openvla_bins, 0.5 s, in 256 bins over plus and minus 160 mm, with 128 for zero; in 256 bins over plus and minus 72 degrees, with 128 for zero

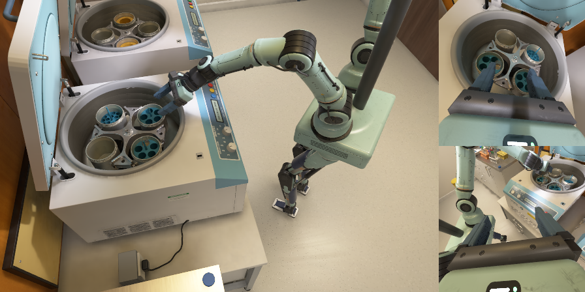R 242 -559 1091, -35 93 -5, -92 -33 22, 94. L -209 -151 1067, -80 47 38, -28 -85 45, 67. Camera 1822, 0 -58 -82

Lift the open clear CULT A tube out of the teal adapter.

128 128 128 128 128 128 255 100 146 145 121 108 99 165
